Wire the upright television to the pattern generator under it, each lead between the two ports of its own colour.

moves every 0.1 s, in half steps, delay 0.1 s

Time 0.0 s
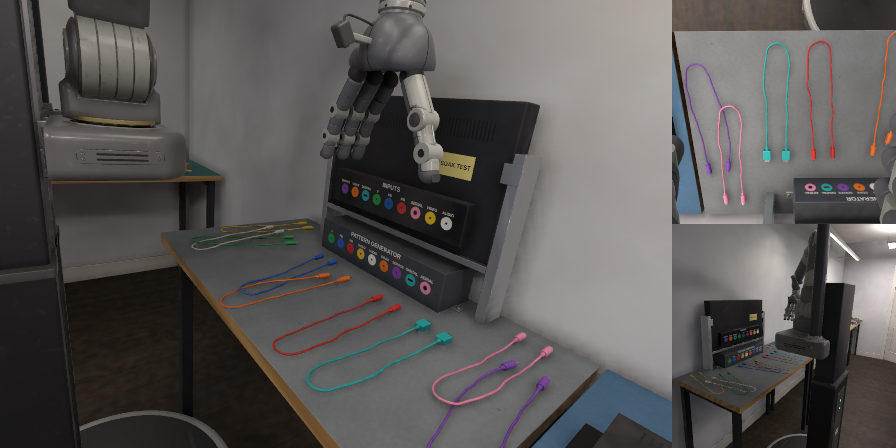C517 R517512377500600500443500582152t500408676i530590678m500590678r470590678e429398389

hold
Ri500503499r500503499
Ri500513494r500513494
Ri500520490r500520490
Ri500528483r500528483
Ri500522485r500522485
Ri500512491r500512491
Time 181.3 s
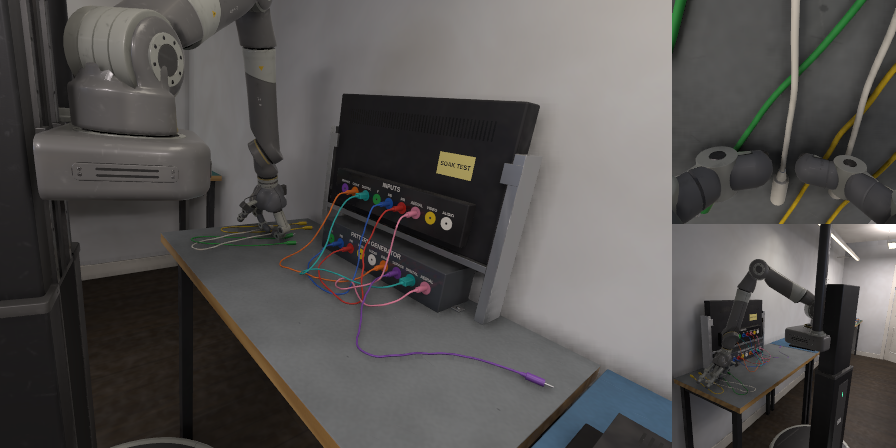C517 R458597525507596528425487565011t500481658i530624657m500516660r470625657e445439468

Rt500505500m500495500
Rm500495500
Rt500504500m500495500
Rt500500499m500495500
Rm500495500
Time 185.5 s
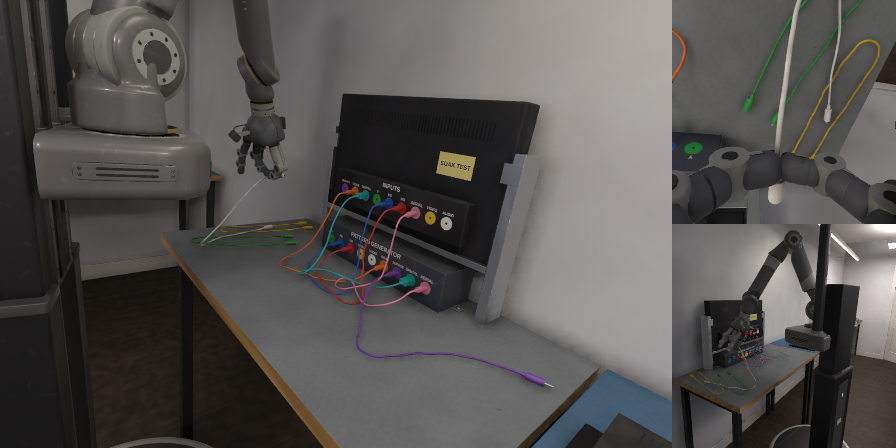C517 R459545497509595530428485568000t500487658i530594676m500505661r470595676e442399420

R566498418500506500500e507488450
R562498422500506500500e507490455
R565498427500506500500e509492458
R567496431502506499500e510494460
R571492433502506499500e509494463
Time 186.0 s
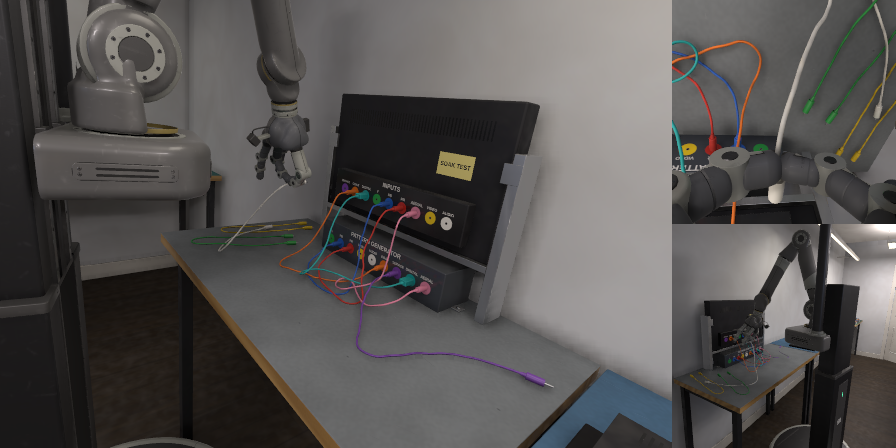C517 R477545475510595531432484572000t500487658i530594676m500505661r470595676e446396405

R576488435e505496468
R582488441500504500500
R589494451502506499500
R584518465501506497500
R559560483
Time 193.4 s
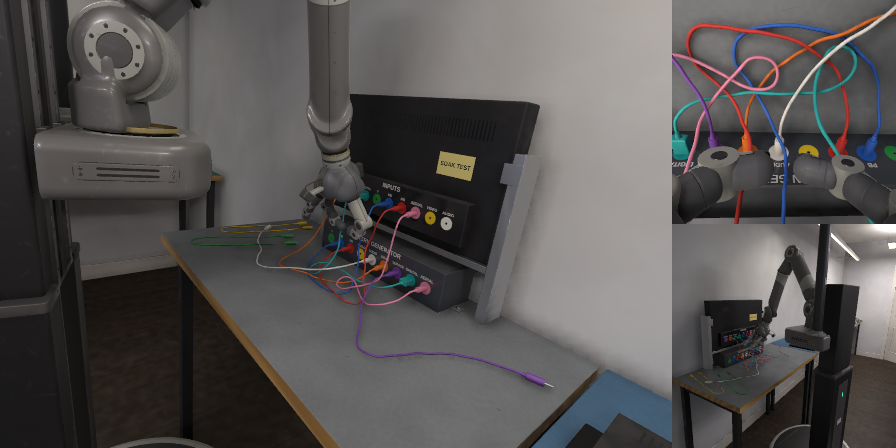C517 R513564452525593526437495578013t500481657i530624657m500517660r470625657e475408404

R500480500494500497500e456484529
R497482499494500497500e455486530
R496480500494500497500e454486528
R496480497494500497500e454488528
R499480498495500496500e454490528
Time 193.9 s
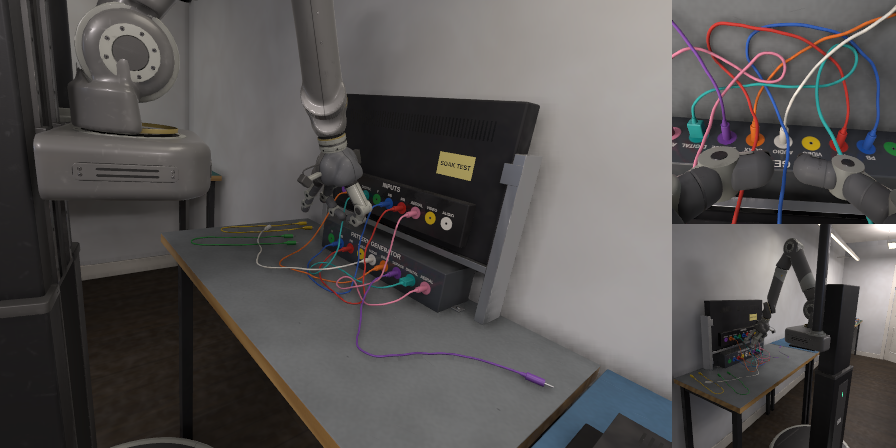C517 R512558451528594521437502578013t500481657i530624657m500517660r470625657e462403411

R497482499495500496500
R496482497494500497500
R496480497494502497500
R497480499495502496500
R497480499495500496500
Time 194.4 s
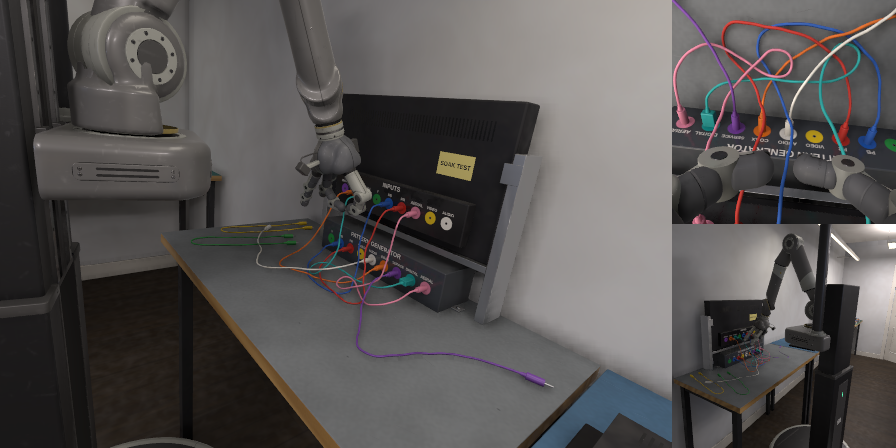C517 R512552451531594516437508578013t500481657i530624657m500517660r470625657e449400418

R499482498494500497500
R499482498494500497500
R497480499494500497500
R497480499495500496500
R497480499495500496500e464498506
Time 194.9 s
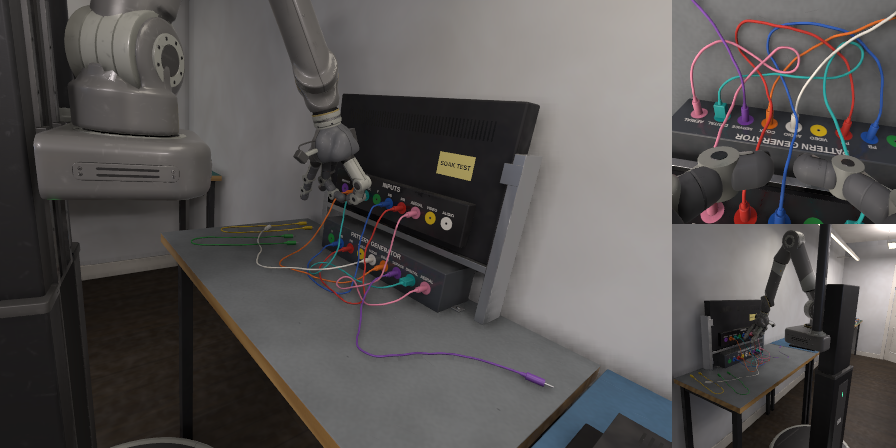C517 R511546450535593511438514577013t500481657i530624657m500517660r470625657e434399423

R497480499494500497500e464500506
R499480498493500495500e463500507
R496476497493500495500
R495468498493500495500
R495470498493502495500
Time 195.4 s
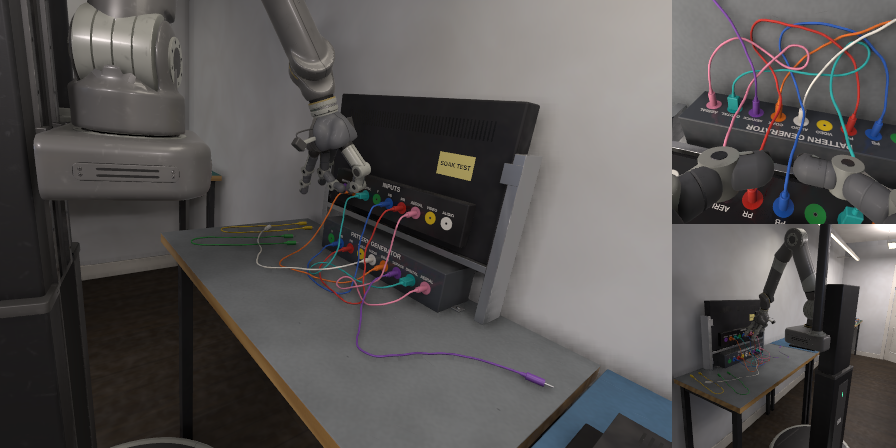C517 R510540450538592507438520576013t500481657i530624657m500517660r470625657e426399423

R497484499495502496500
hold
hold
hold
R484508525502502503500t500498501m500502500
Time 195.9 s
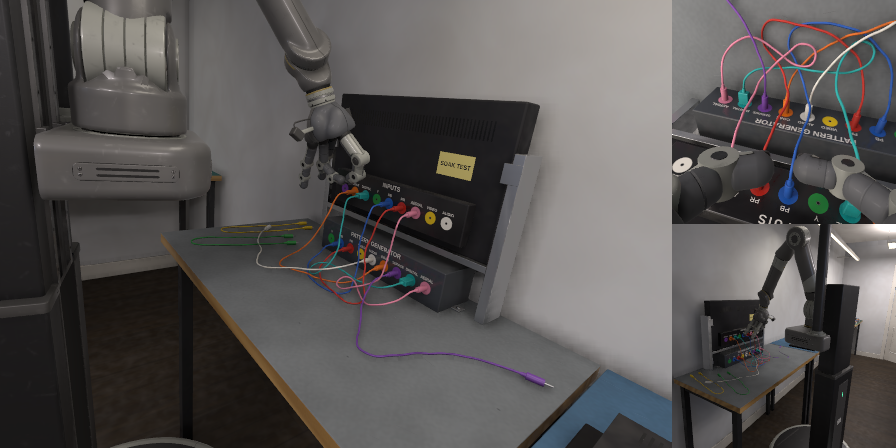C517 R510536450540591504439524576013t500481657i530624657m500517660r470625657e419400424

R468518554504504507500
R457526574507506508500t500498500
R450530583509506511500
R448532584509508513500
R448536584511508512500
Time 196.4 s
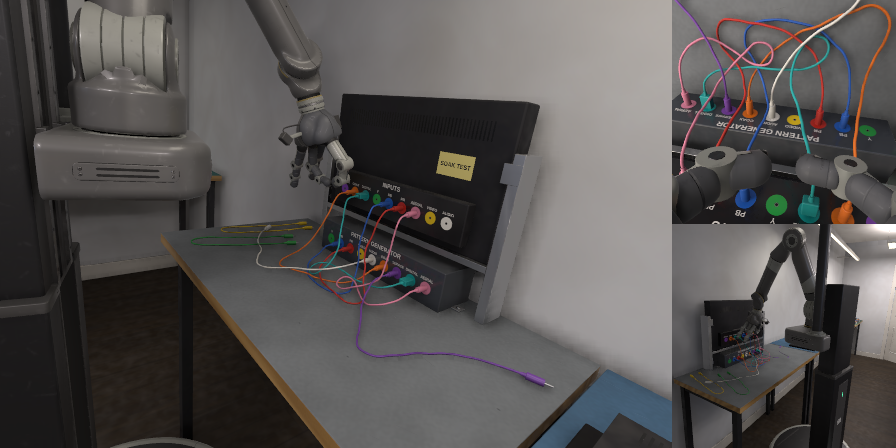C517 R501542465535593506441517579016t500479658i530624657m500519660r470625657e418403431

R448548579511506512500
R450560571511506512500
R454570566513508511500
R456574561513508511500
R455574559513506511500
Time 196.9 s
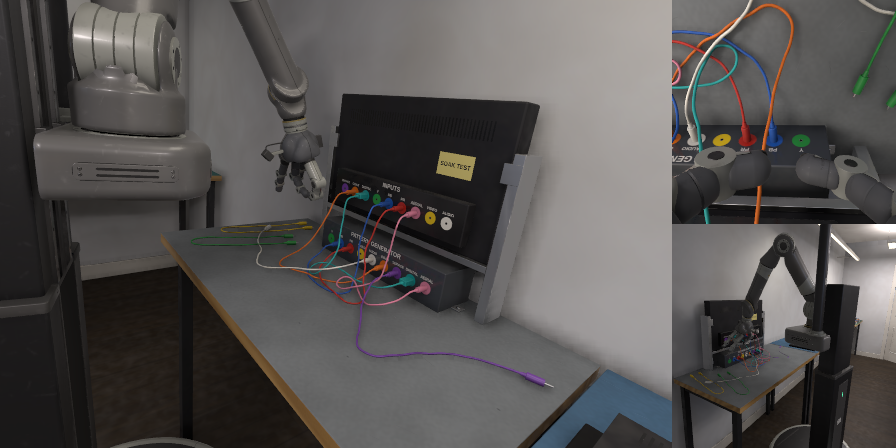C517 R485559488525596513448502585017t500479658i530625657m500519660r470625657e424412446

R457574558515506510500
R458574555512506509500
R460568552512506509500
R467554543511506508500
R480536529507504505500
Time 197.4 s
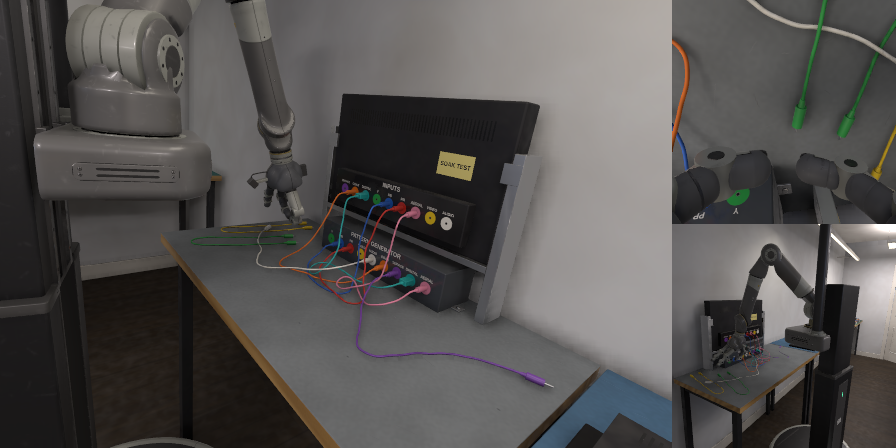C517 R474578502519596520453491588017t500479658i530625657m500519660r470625657e435421456

R490518515
hold
hold
hold
R492526498501500502500
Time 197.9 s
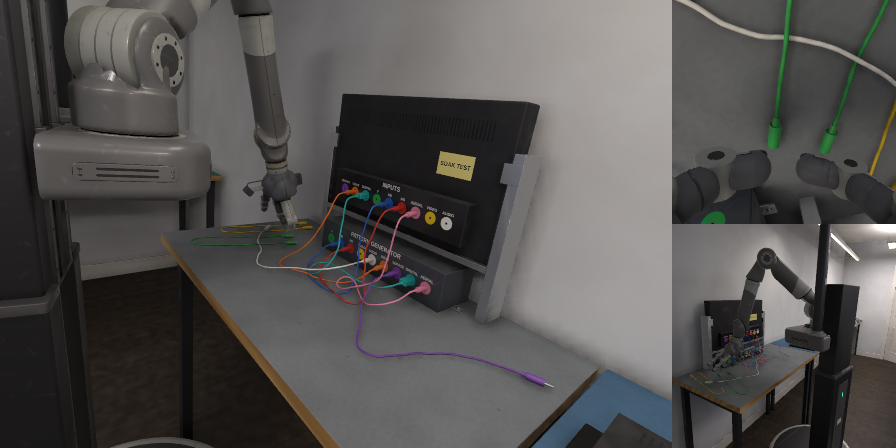C517 R471583506517596523455487588017t500479658i530625657m500519660r470625657e441425458

R485552494e558534514
R490558494
R494548497
R495534498
R497522499
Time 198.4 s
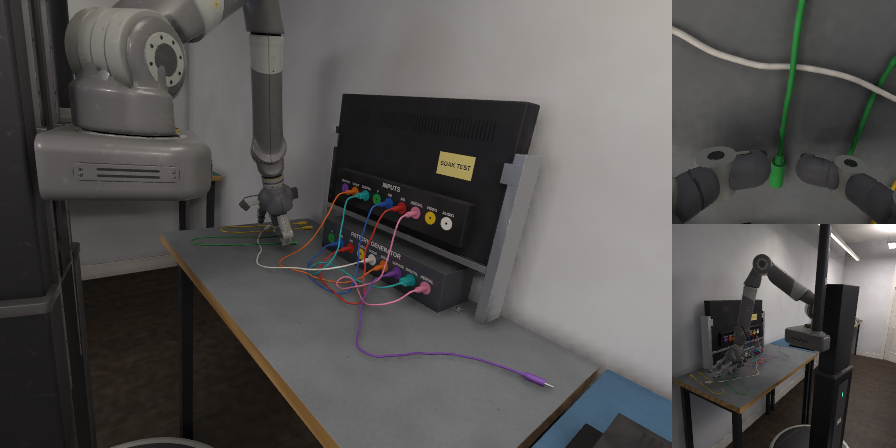C517 R469595505517596523455486588017t500479658i530625657m500519660r470625657e452434462

R499510498
hold
Rt500499501
R500502500
Rt500504502m500495500
Rt500504501
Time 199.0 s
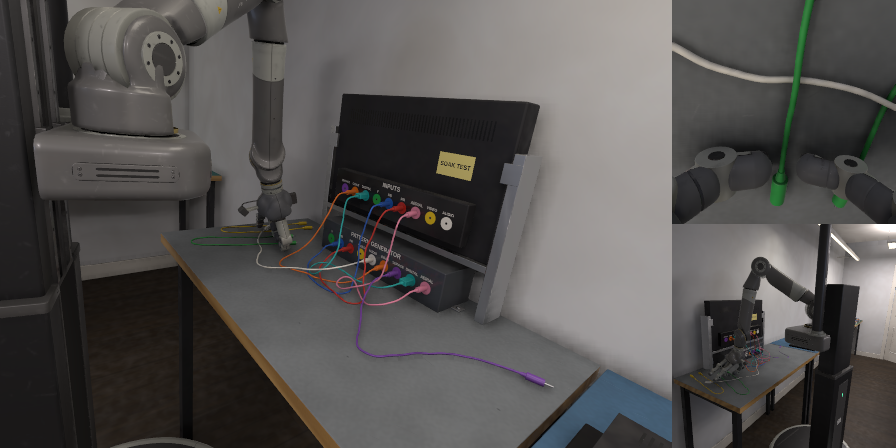C517 R469597505517596523455486588016t500479657i530625657m500519660r470625657e453435463

Rt500504501m500495500
Rt500504501m500494500
Rm500495500
Rt500503501m500494500
Rt500504500
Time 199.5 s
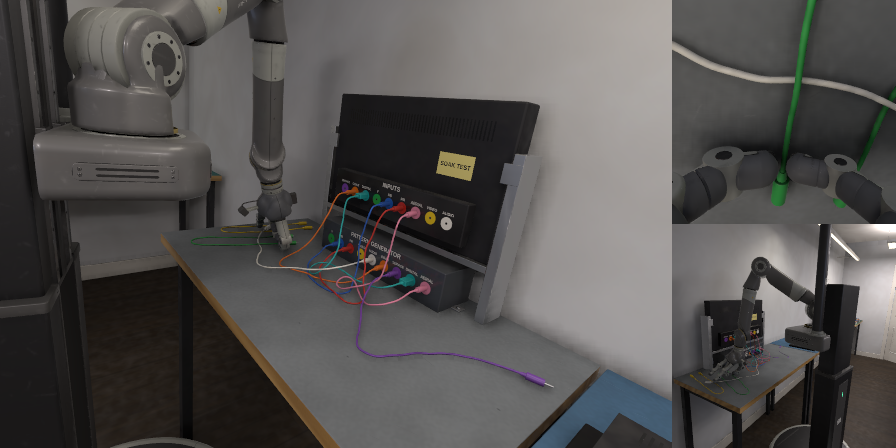C517 R469597504517596523455486588002t500484658i530625657m500510661r470625657e453435463

Rt500504500m500494499
Rt500504500m500494499
Rt500504500
Rt500504498i500499501m500492495r500499501
Rt500513492i500496503m500479485r500494505
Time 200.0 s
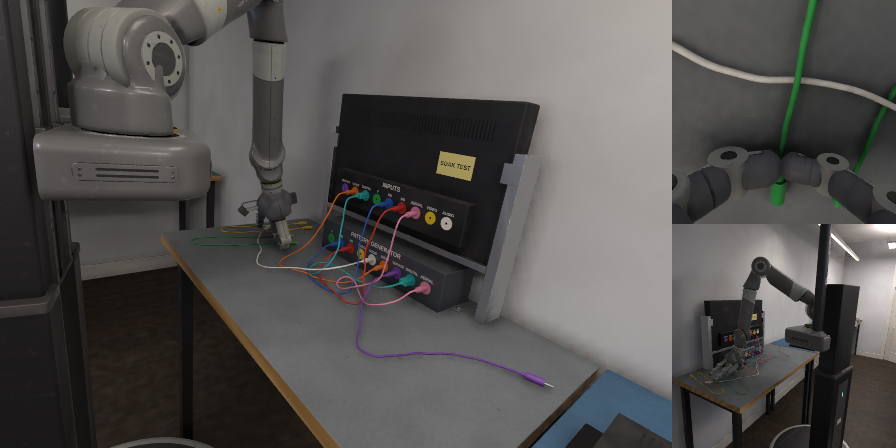C517 R469597504516596523455486588000t500487658i530624657m500507662r470625657e453435462

Rt500520486i500494505m500469474r500493506
Rt500522485i500492506m500466471r500492506
R500500500i500492506r500492506
R500490500t500521485i500492506r500492506
R501476502t500521485i500492505m500466471r500492505
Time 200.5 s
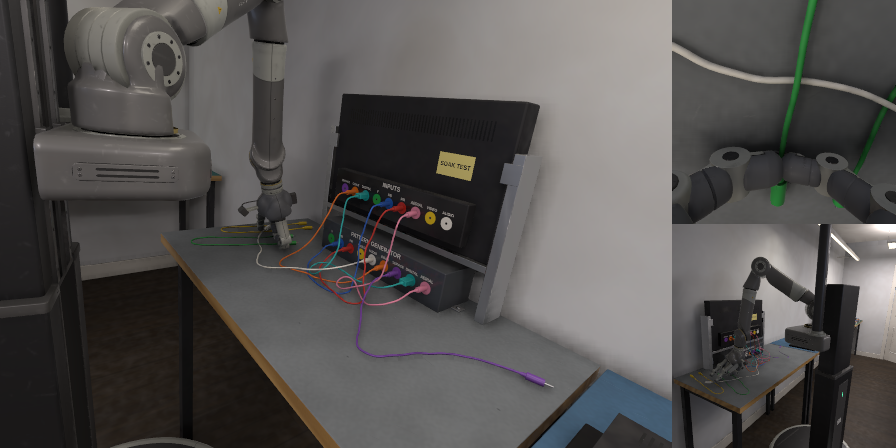C517 R469596505516596523455486588000t500488658i530614665m500506661r470613666e453435462

R500460500t500519487i500492505m500469475r500492505
R499450498t500516489i500492505m500474480r500492505
R500450500t500513492i500492505m500478485r500492505
R500458500t500512493i500492504m500480486r500492505
R500478500t500511493i500492504m500481487r500492504
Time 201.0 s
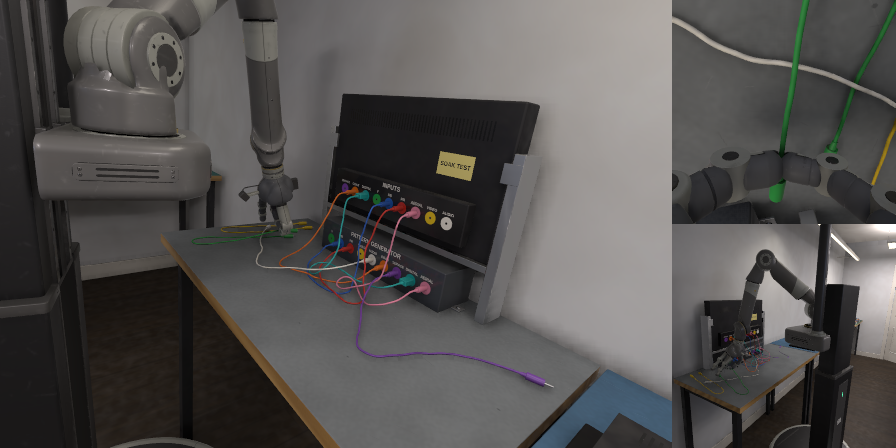C517 R469584505516596524455486588000t500488658i530602672m500507662r470601674e443425457

R500494500i500494503r500495502
Rr500498501
Ri500496502r500498501
hold
R501496497r500499500
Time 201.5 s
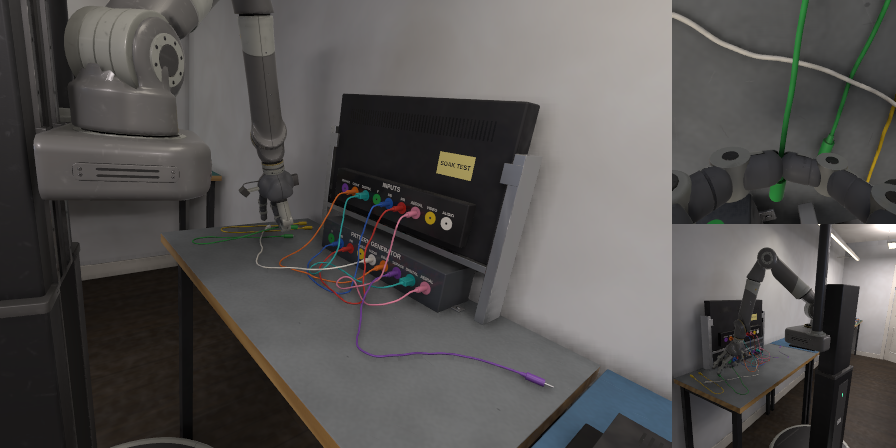C517 R469583505516596523455486588000t500487658i530595675m500507662r470596676e442425457

R508474489499496498500
R515448478498492497500r500499500
R521424468499490494500
R526412460498488492500t500512492m500479485
R529408457496486493500t500514491m500476483
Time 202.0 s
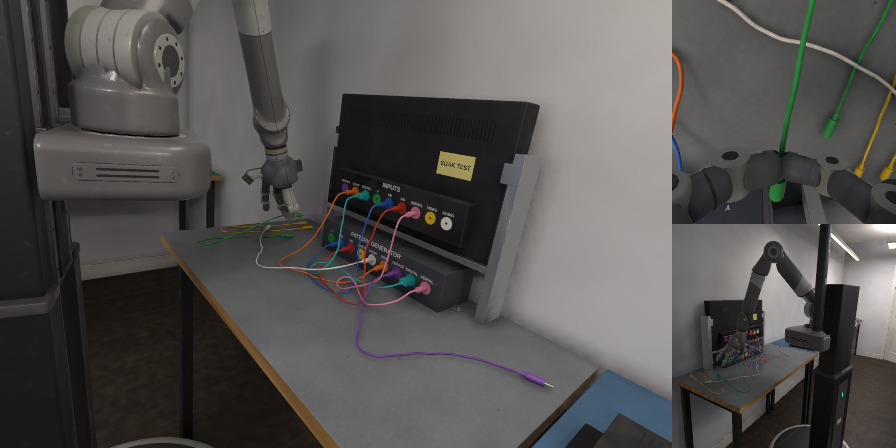C517 R472570499518595524449488585000t500487658i530594676m500507662r470594677e437417450

R529406457496486493500t500516489m500473480r500501500
R530406458495486491500t500518487m500470476e440454433
R528416459495488491500t500520485m500468473e451464436
R528464468496490493500t500522484m500465470e491482466
R529518477497492495500e526504506
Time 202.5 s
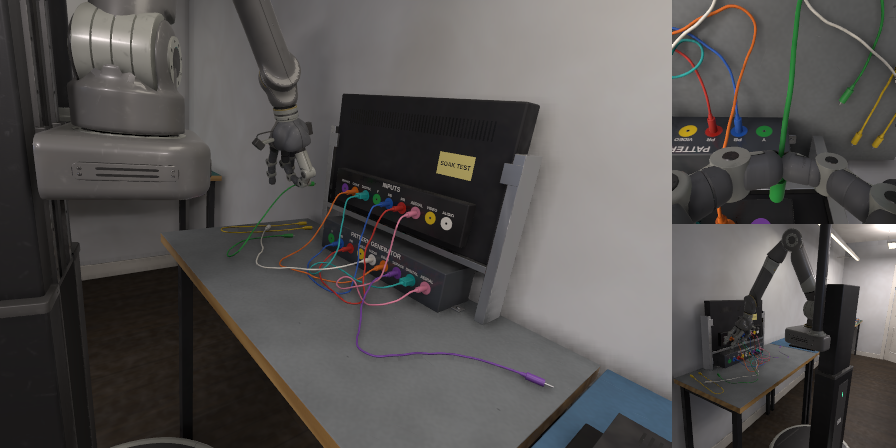C517 R480546488522595524438494578000t500488658i530594676m500506661r470595676e424402430

R523552492r500499500e542518531
R510562501499498498500t500521485m500467472e553524537
R504562503t500518488i500498501m500471477r500498501
R505562502t500519487i500499501m500469475r500499500
R505564502t500521484m500467471
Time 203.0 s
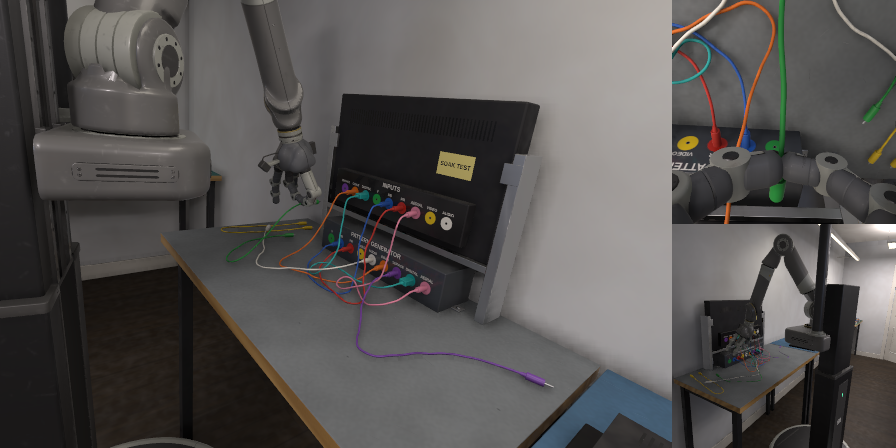C517 R484563486523595523435497576000t500488658i530593676m500506662r470593677e440408438

R503564501t500522483i500501500m500465469r500501499
R501568502e572544531
R506574506e569556537
R510574510e567560534
R518558513e553552526
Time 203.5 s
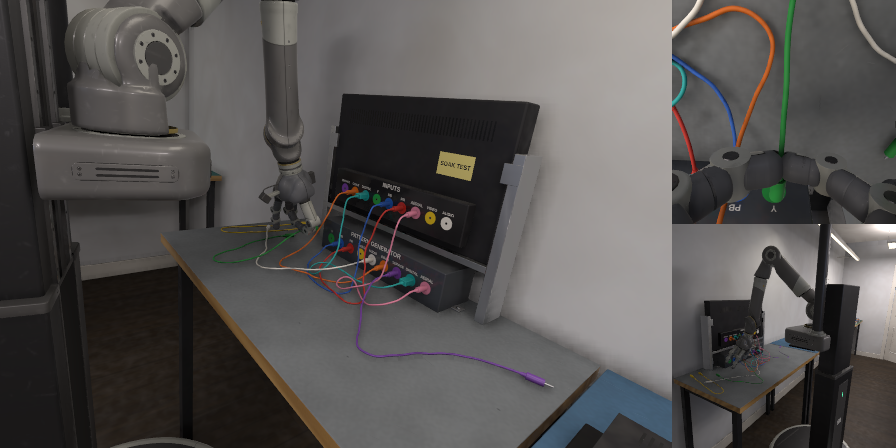C517 R486583488523595523435497576000t500488658i530594676m500506662r470594676e460422448

R517536514e534534516
R508514507
Rt500522484m500466471
Rt500519487i500497501m500470476r500497502
Rt500516490i500493503m500475481r500492503
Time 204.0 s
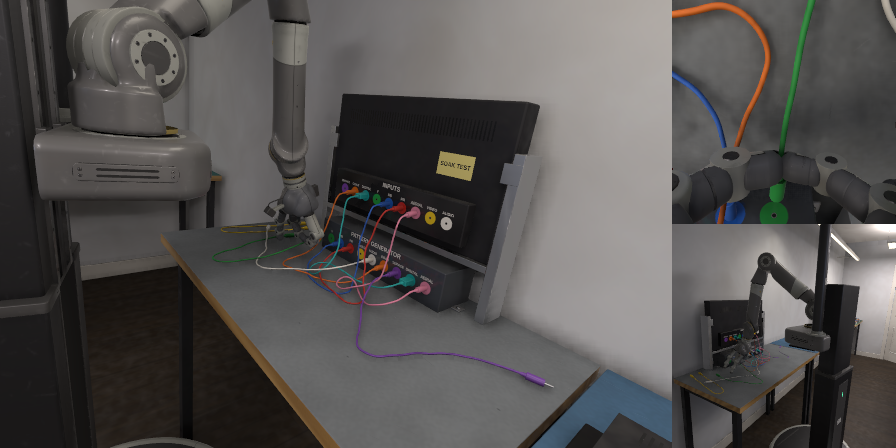C517 R488588490523594524435496576000t500488658i530594677m500506662r470594676e464427450

Rt500512493m500479486r500493503
R502500503i500499501m500481487r500499500
R509498509i500503499r500503499
R518496513i500504498m500480486r500505498
R524498519i500503498
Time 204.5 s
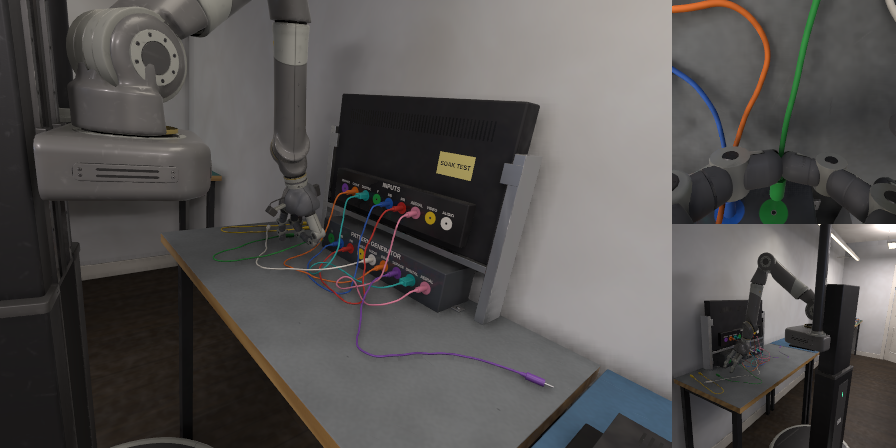C517 R490587491523594524435496576000t500487659i530591678m500506662r470591678e464427450

R523500517i500503499r500503499
R517502514i500502499
R512504509
R509502509
R508500507
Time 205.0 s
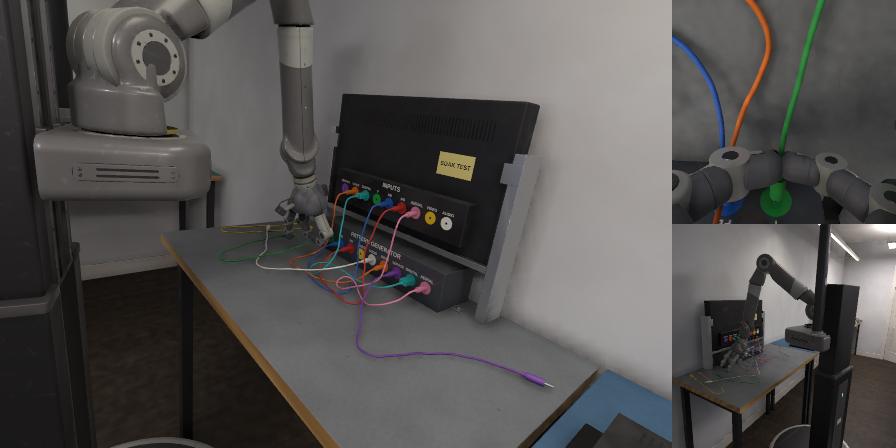C517 R495588495523595524435496576000t500487659i530594677m500506662r470594677e464428452

R509498509i500501500
R509498509t500514490m500477483r500501500
R508498507t500516489m500474480
Rt500518487m500471477
Rt500520486m500469474
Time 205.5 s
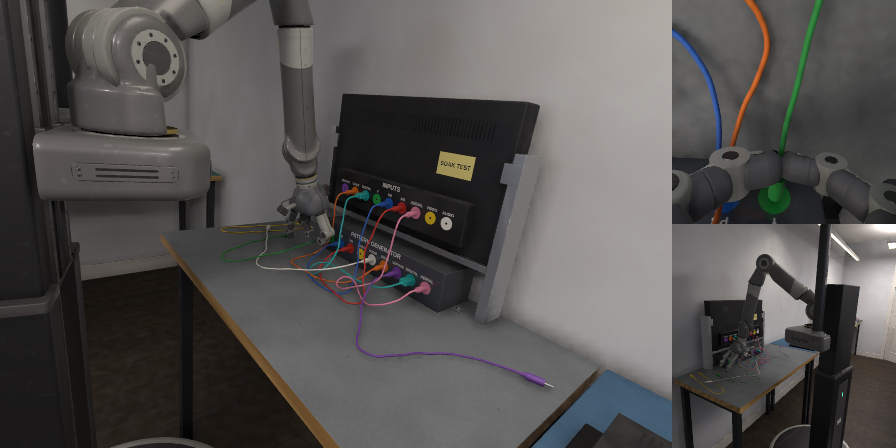C517 R495588496522595524435496576000t500488659i530595676m500506662r470595676e463429452

Rt500522484m500466471
R510500506t500523483m500465469
R515500510
R518498513
R519498514
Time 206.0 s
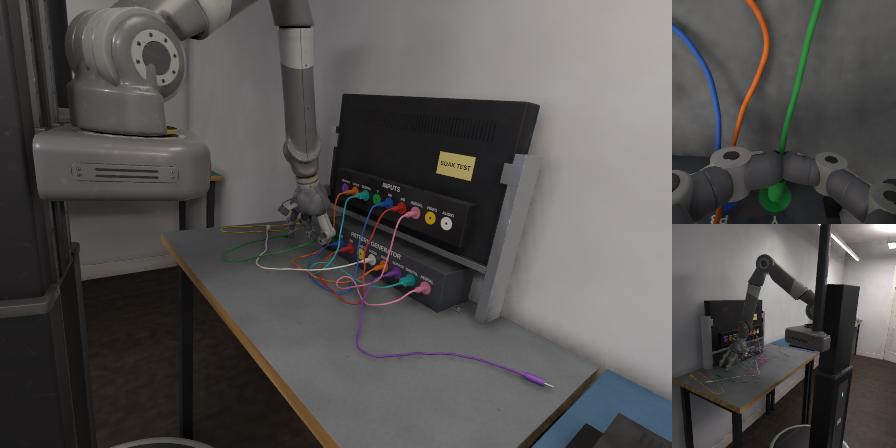C517 R496588496522595523435496576000t500488659i530595676m500506662r470595677e463429453

R519498514
hold
hold
R511496508
R504496503
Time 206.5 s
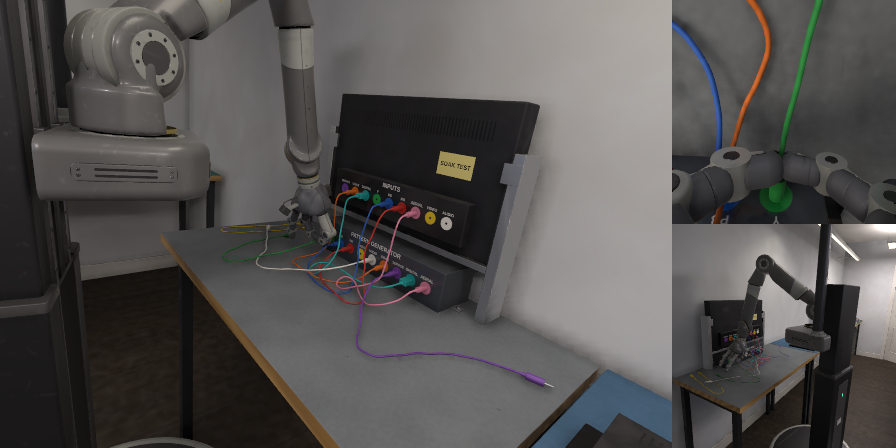C517 R496588496522595523435496576000t500488659i530595676m500506662r470595677e463430453

R497498499
R494500497
R495500496
R496500497t500520486i500498501m500468474r500498500
Rt500519487m500470476
Rt500521485i500499500m500467472r500499500
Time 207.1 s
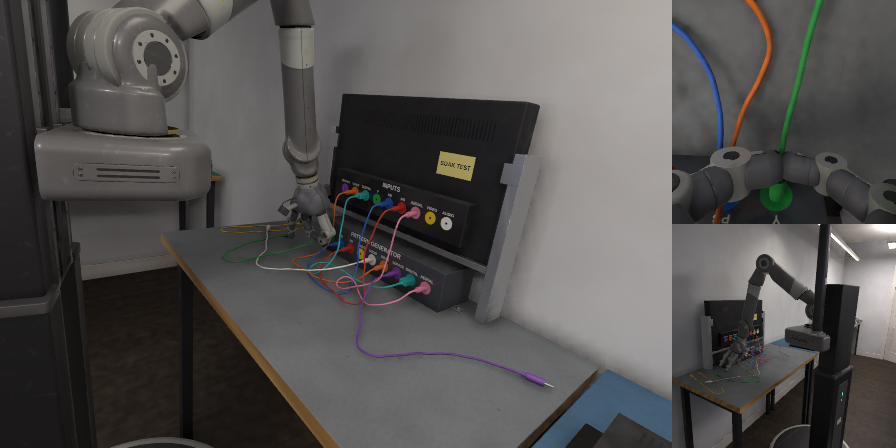C517 R496588496523594524435496576000t500488659i530594677m500506662r470594677e464429452

R496500497t500522484i500501499m500466471r500501500
Rt500515488i500509496m500475479r500509496
Rt500503495i500517491m500494491r500517491
Rt500494499i500526484m500509497r500523486
Rt500493499i500522485m500511498r500520486
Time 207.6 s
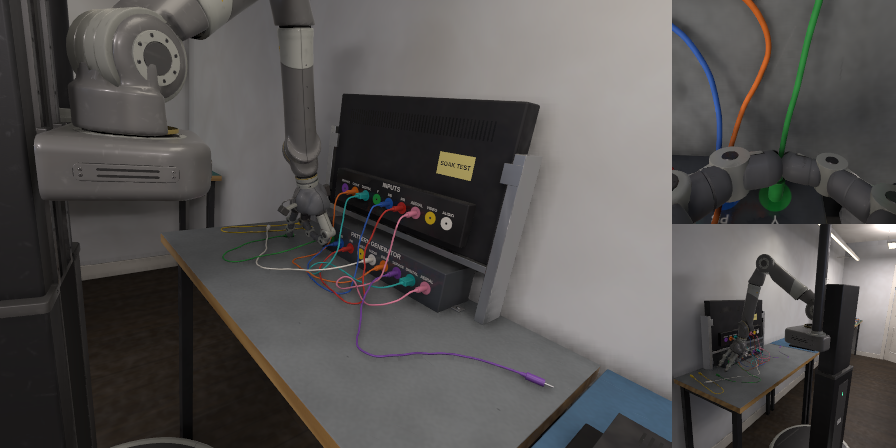C517 R496588496523594524435496576000t500487657i530610669m500508659r470609669e463429452

R498500497t500493500i500514489m500511500r500515489
Rt500496500i500506494m500506501r500509493
Ri500503497m500501501
Ri500503497
R500498500i500503497
R499494498t500500501i500503497
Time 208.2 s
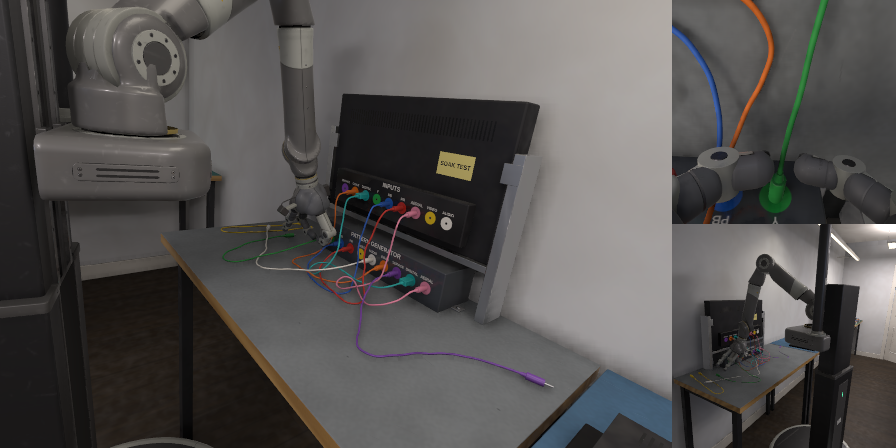C517 R496588496523594524435496576013t500481657i530621661m500517660r470625657e463429452

R490480490i500503497
R478462480t500498501i500503497m500502500
R465446469499500498500t500498500
R457436464496500497500i500503497m500502500
R468444475494500497500i500503497
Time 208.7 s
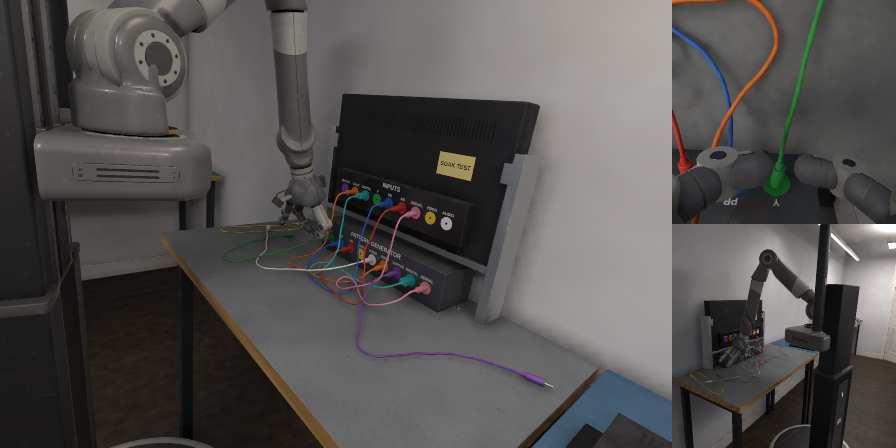C517 R491580492523594524435497576015t500479658i530618663m500518660r470625657e458421448

R484456488493500495500i500503497
R493462495493500495500i500504496
R492462498493500495500
R491460496493500495500i500506495
R494458497492500493500
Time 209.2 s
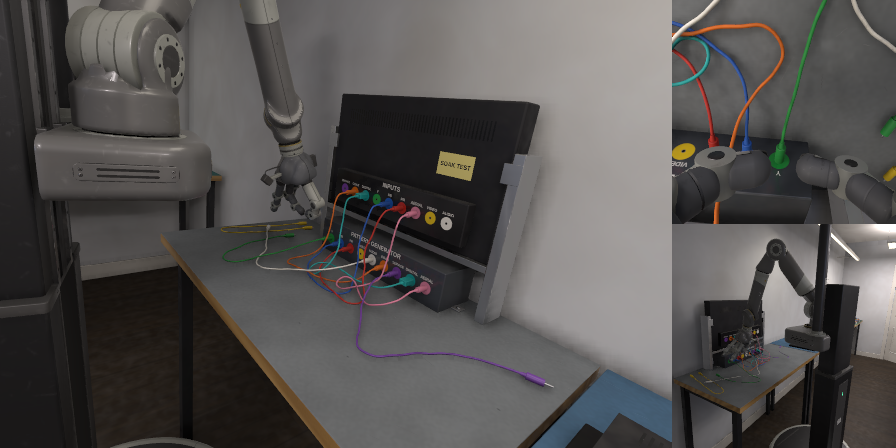C517 R486566487527595518435504576017t500479658i530615665m500519660r470625657e430412445

R494456497492502493500
R494454497492502493500i500505496
R494454497492500493500i500505496e433496487
R491448500491498491500i500505496e439492477
R483434507488492491500i500504496e438486463
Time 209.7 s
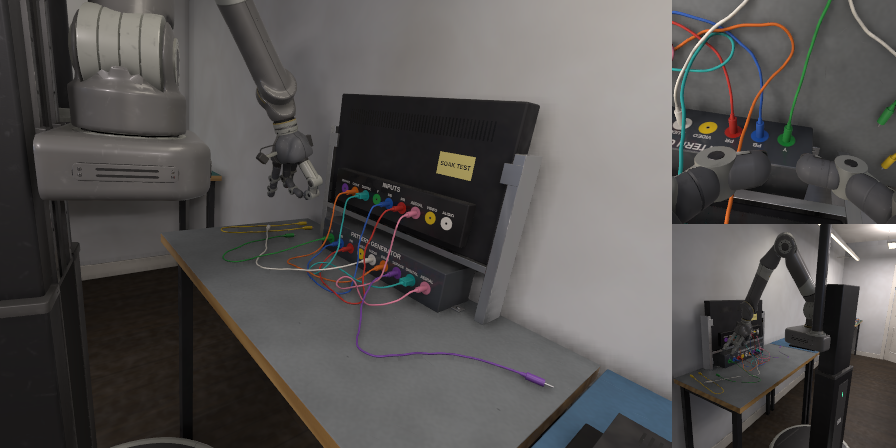C517 R484553486532594512435513575017t500479658i530621660m500519660r470625657e410410441

R473442517489484492500i500503497e463482461
R468484534495476498500e508488482
R471528546501470506500e542498509
R472544552503468510500e557502521
R469546551504468511500e568506524
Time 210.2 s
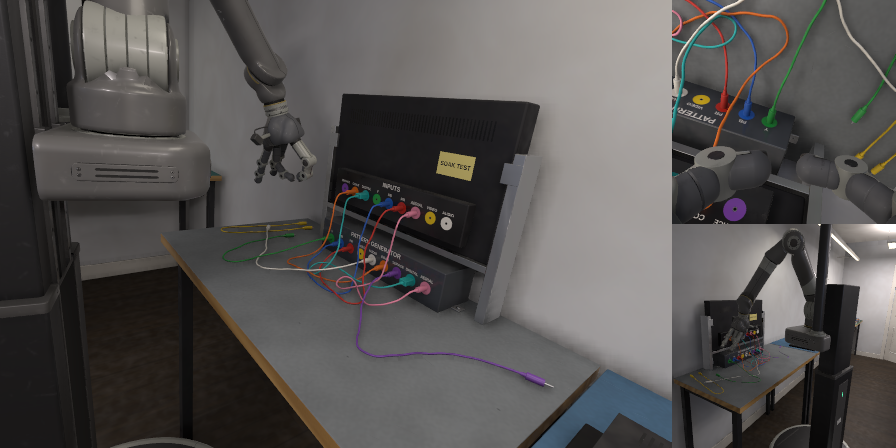C517 R477547493532594513424518562017t500479658i530624657m500519660r470625657e410407437

R468546550505468513500
R469546551505468513500
R468546554505466513500
R468546554503466514500
R468546554504466516500
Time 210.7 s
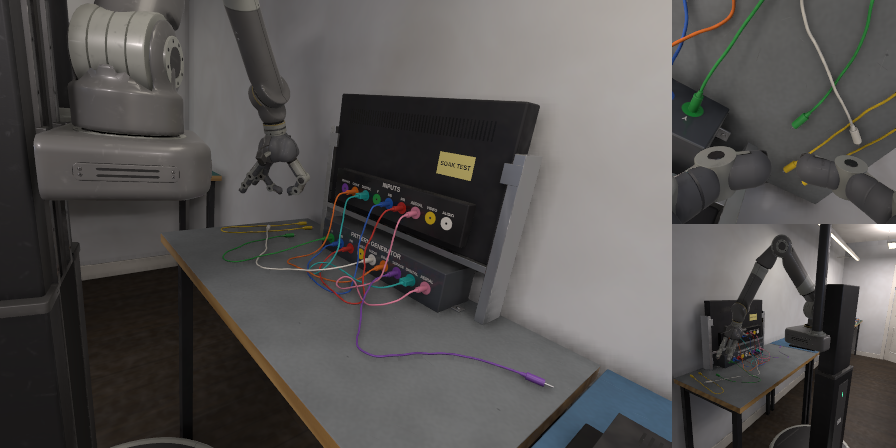C517 R468560508517596523407508536017t500479658i530625657m500519660r470625657e428411445

R469548556504466516500
R469550556504466516500
R467550555503466514500
R468550554502468515500
R472548552501468513500e560562533
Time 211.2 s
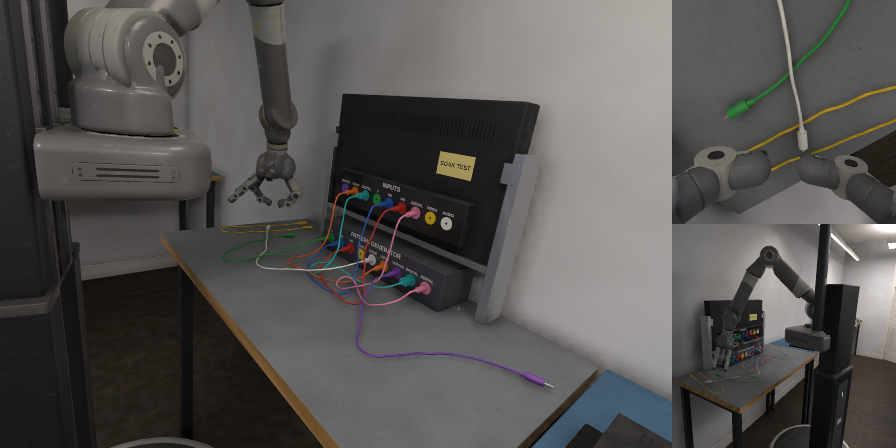C517 R459573523496597526400495505017t500479658i530625657m500519660r470625657e450423453

R478538542501474511500e542554527
R482528530500482509500
R492514514
R497504504
R501498502503500501500
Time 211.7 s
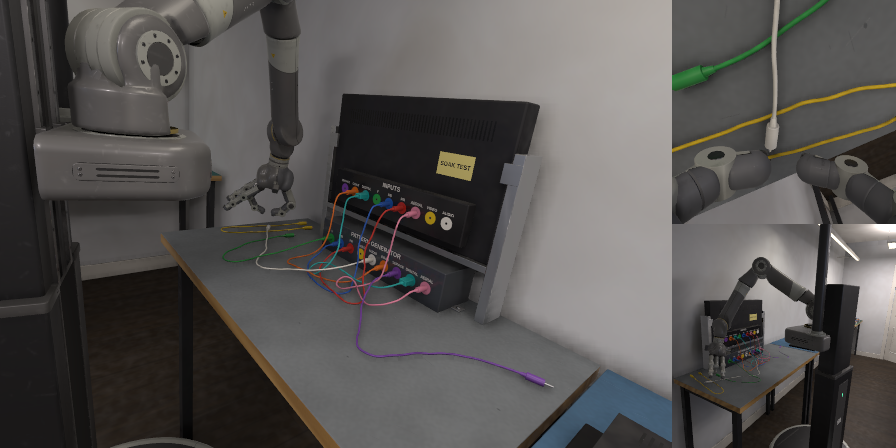C517 R453583532483596523402486485017t500479658i530625657m500519660r470625657e459435460

hold
hold
R501522481
R503542464500502500500
R505550463
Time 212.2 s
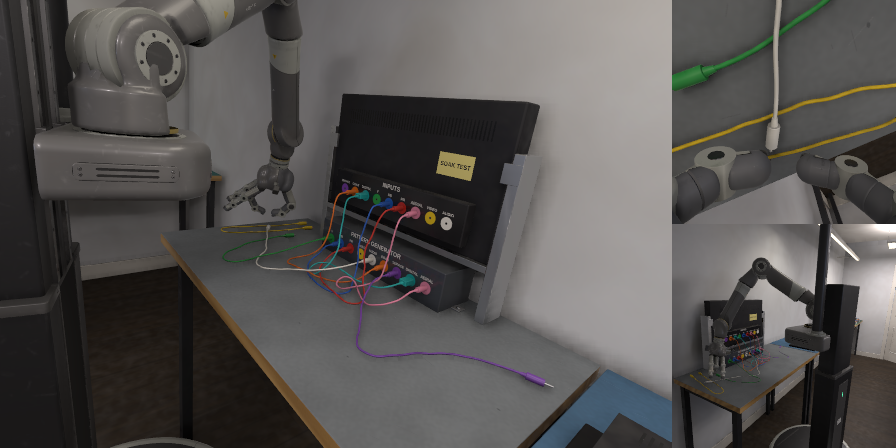C517 R453586530483596524402486485017t500479658i530625657m500519660r470625657e462437460

R504548475
R500538488
R499526503
R499512514
R499504519
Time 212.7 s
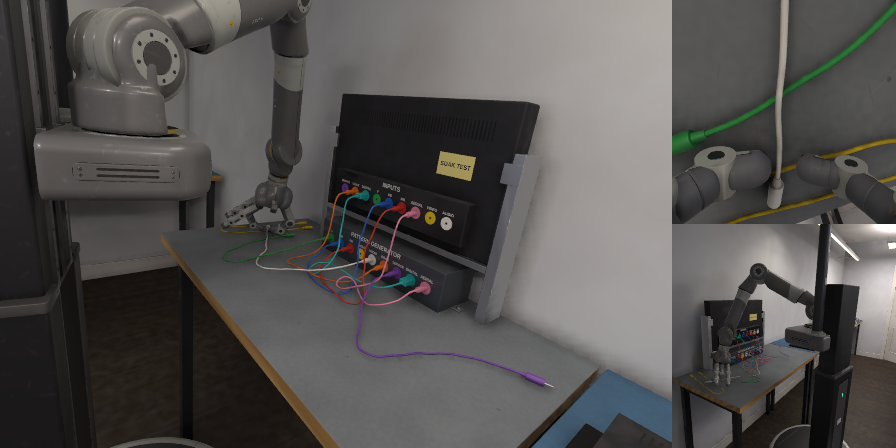C517 R454596526483596524402486486017t500479658i530625657m500519660r470625657e466444462

R500502516
R500506512
R500504509
hold
Rt500499501
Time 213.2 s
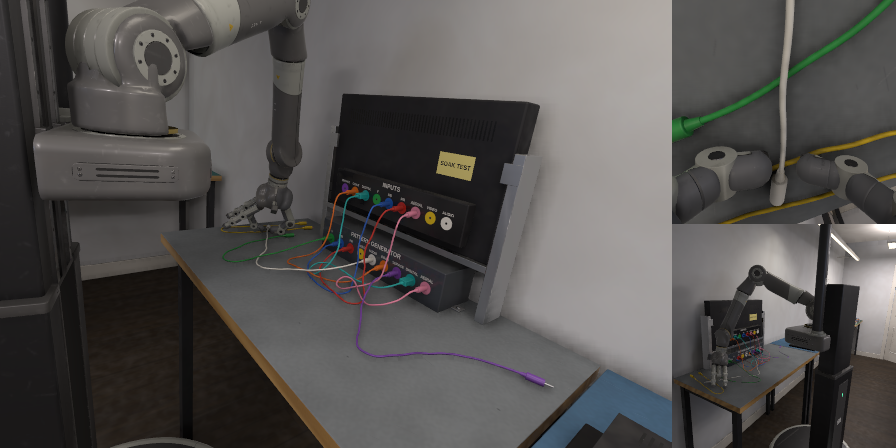C517 R454597530483596524402486486016t500479657i530625657m500519660r470625657e465445464

hold
Rt500503502m500495500
Rt500504501
Rm500495500
Rt500504500m500495499
R495502498m500495500
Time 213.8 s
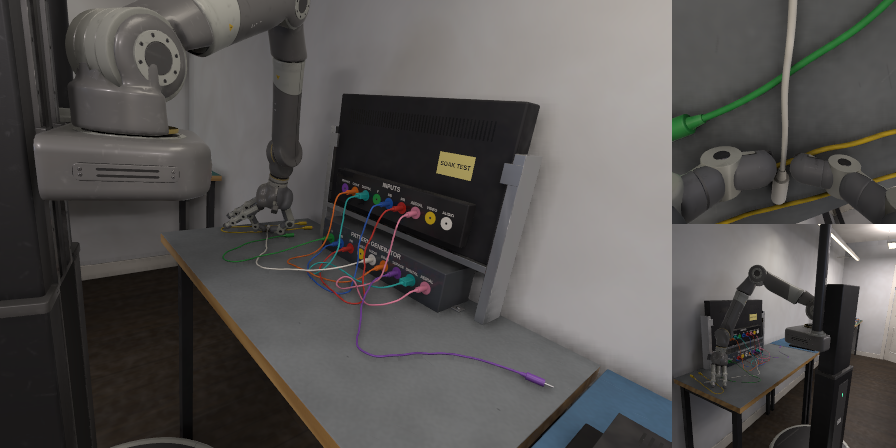C517 R454597530483596524402486486007t500483658i530625657m500513660r470625657e465445464

Rt500503500m500495500
R497502499t500504500m500495500
R502502499
Rt500504501
Rt500499501m500495500
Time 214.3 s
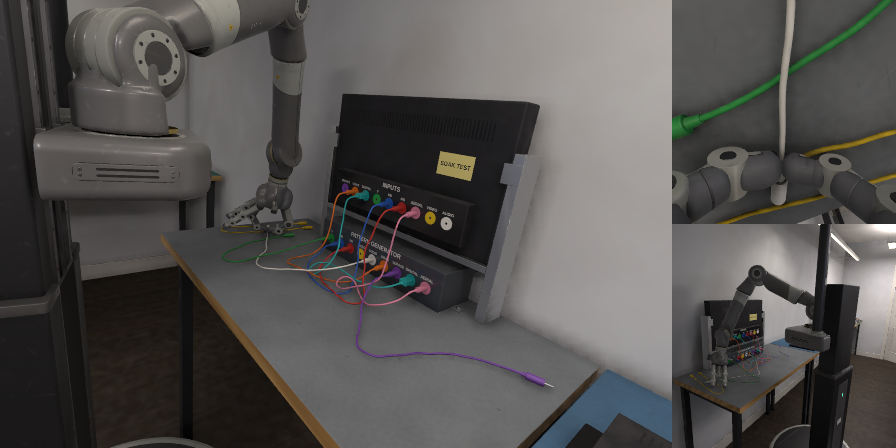C517 R454597530483596524402486486000t500487658i530625657m500508660r470625657e465445464

Rt500503498i500499501m500493496
Rt500511493i500494505m500480487r500497503
Rt500519487i500493506m500470476r500493506
Rt500521485i500492506m500467472r500491508
R499498498t500520486i500492506m500469474r500492506
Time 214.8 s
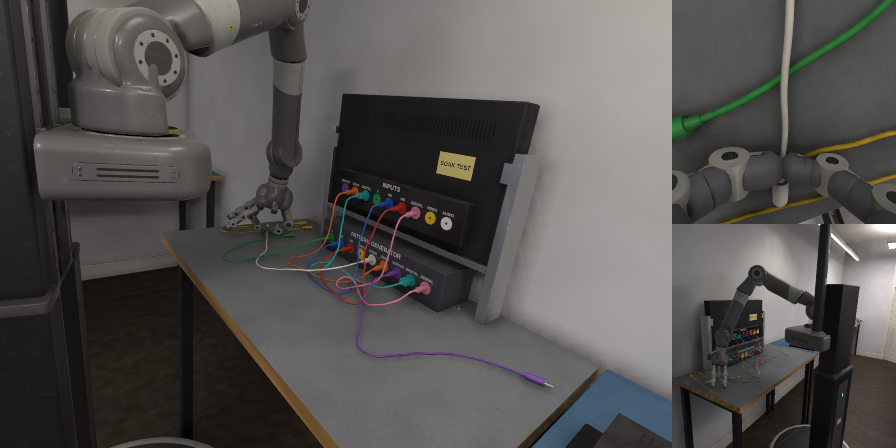C517 R454597530483596524402486486000t500488657i530619662m500506660r470620661e465445464

R499488498t500517489i500492506m500473479r500492506
R505474497t500514492i500492505m500477484r500489508
R518462488t500511494i500492505m500482488
R529454477i500492505m500483488r500498501
R523452480i500492505r500502499
